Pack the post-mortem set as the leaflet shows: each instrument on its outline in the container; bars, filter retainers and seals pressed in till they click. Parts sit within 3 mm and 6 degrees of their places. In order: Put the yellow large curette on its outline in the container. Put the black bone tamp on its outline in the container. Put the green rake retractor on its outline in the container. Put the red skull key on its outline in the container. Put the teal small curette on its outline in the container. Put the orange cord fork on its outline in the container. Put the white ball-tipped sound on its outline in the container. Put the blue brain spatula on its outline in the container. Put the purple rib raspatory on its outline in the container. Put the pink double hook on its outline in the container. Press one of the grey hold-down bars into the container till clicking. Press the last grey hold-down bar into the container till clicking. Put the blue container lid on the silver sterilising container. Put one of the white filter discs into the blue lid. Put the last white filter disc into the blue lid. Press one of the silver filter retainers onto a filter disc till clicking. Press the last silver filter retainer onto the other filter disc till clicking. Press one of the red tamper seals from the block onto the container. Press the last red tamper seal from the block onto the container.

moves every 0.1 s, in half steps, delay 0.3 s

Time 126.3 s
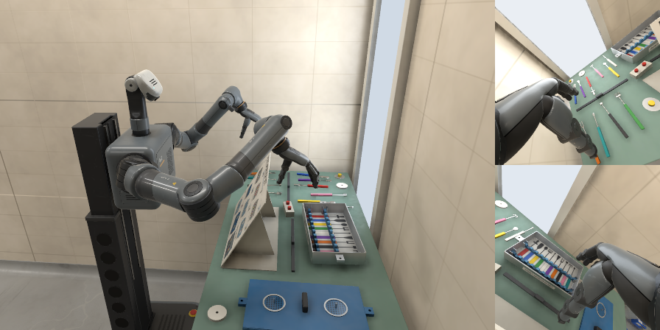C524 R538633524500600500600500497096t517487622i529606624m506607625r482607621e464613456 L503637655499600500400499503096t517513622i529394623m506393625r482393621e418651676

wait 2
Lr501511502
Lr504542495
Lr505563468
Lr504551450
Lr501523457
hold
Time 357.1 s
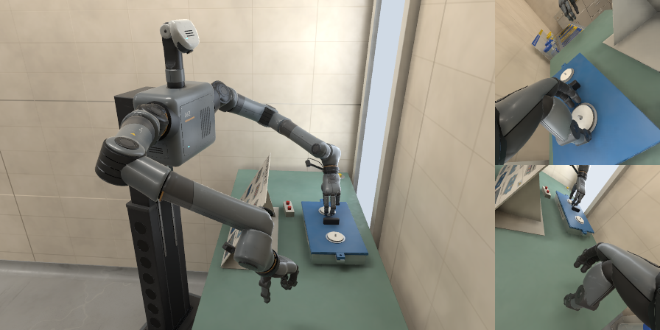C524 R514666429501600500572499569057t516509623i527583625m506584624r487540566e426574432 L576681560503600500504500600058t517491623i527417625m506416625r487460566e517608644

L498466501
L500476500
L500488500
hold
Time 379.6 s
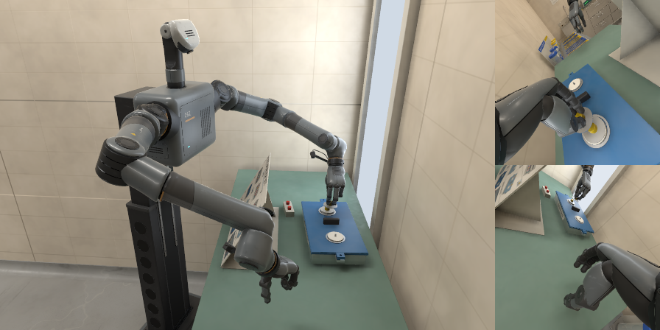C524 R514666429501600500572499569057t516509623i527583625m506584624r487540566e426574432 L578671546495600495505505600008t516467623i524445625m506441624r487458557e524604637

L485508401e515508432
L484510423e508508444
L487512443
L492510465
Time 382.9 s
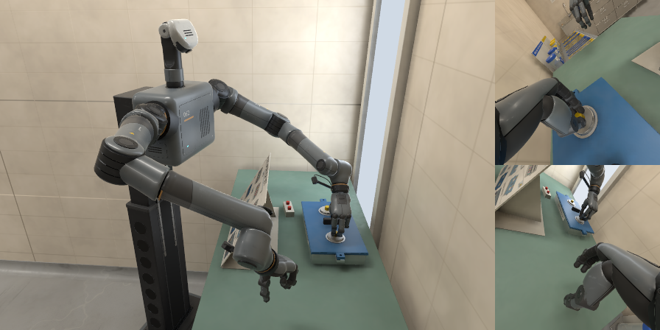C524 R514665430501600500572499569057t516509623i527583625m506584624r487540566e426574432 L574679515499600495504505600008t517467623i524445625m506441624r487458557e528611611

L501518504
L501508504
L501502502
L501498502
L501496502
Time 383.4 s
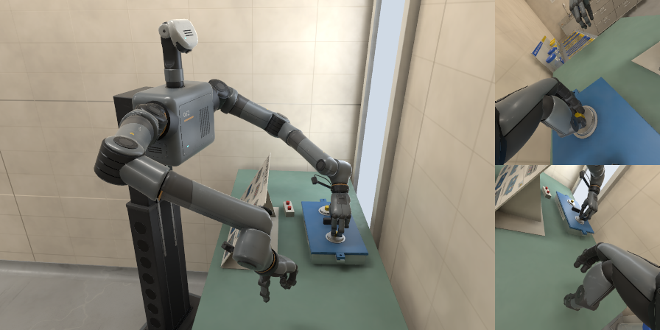C524 R514666429501600500572499569057t516509623i527583625m506584624r487540566e426574432 L574679515498600495504505600008t517468623i524446625m506441624r487458557e528611611

hold
hold
L500498500
hold
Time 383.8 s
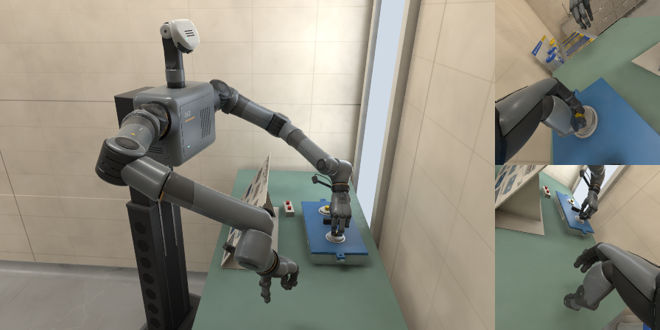C524 R514666429501600500572499569057t516509623i527583625m506584624r487540566e426574432 L574679515498600496504504600008t517467623i524446625m506441624r487458557e528610612

hold
L500508500
L500518500
L500522500
L501530502
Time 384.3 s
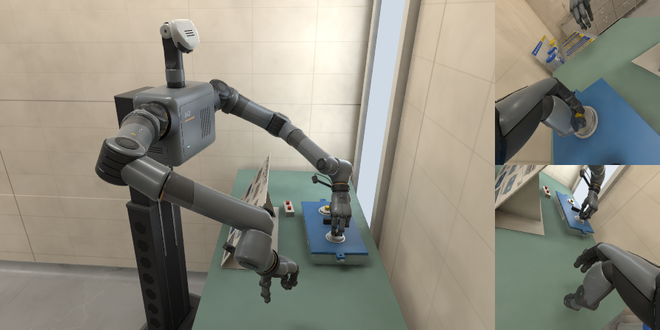C524 R514666429501600500572499569057t516509623i527583625m506584624r487540566e426574432 L574679515498600496504505600008t517468623i524446625m506441624r487458557e528611611

L501532502
L501532502
hold
L501530504
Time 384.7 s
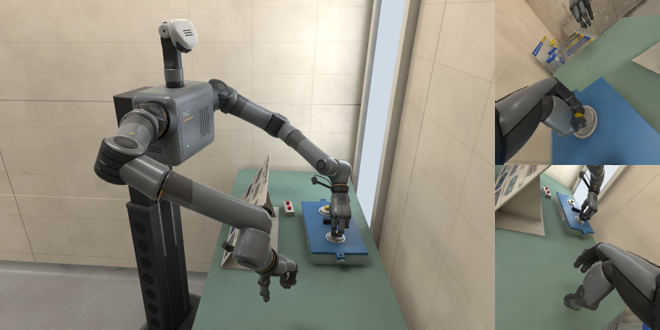C524 R514665430501600500572499569057t516509623i527583625m506584624r487540566e426574432 L574680515499600495504505600008t517468623i524446625m506441624r487458557e528611610

R505504496 L501520502
L501508502
R506502498 L501502504
L501496502
L501496502
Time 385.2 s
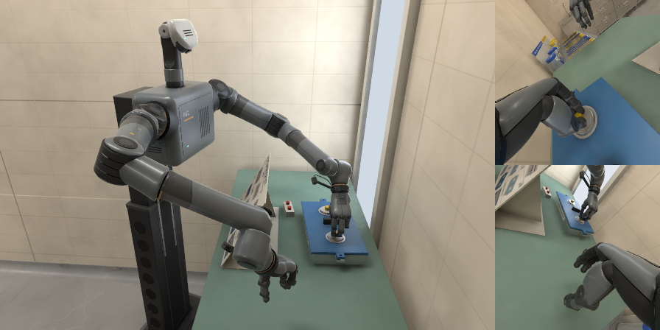C524 R514666429501600500572499569057t516509623i527583625m506584624r487540566e426574432 L574679515498600495504505600008t517468623i524446624m506441624r487458557e528611611

L501496502
hold
hold
L500500500
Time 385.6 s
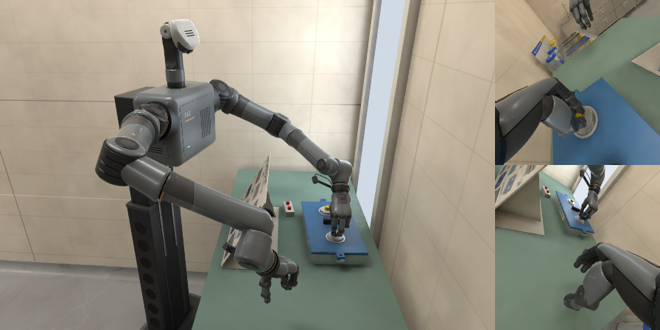C524 R514666429501600500572499569057t516509623i527583625m506584624r487540566e426574432 L574679515498600496504504600008t517468623i524446625m506441624r487458557e528611612

hold
L500502500
L500508500
L500518500
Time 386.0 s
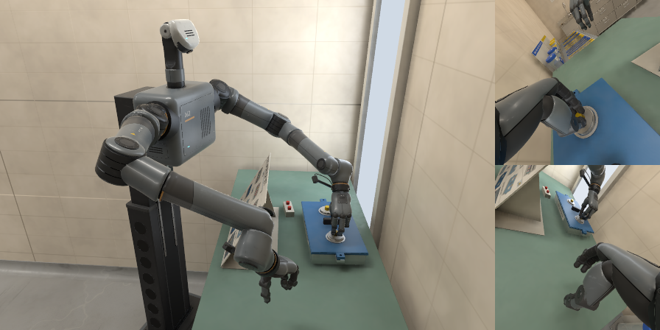C524 R514666429501600500572499569057t516509623i527583625m506584624r487540566e426574432 L574678515498600496504504600008t517468623i524446625m506441624r487458557e528611612

L501524502
L501532502
L501534502e499504492
L501536502
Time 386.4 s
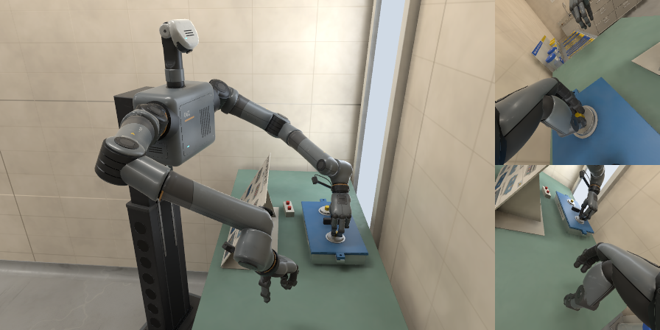C524 R514665430501600500572499569057t516509623i527583625m506584624r487540566e426574432 L574680515498600495504505600008t517468623i524446625m506441624r487458557e528611611

hold
L501532504
L501520502
R505504496 L501508502
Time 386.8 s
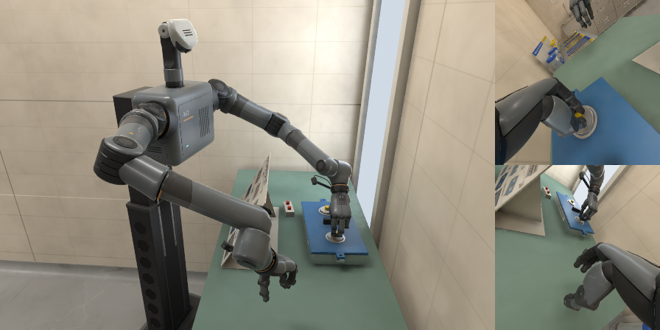C524 R514665430501600500572499569057t516509623i527583625m506584624r487540566e426574432 L574680515499600495504506600008t517468623i524446624m506442623r487458557e528611610

L501500502
R504500501 L501496504
L501496502
hold
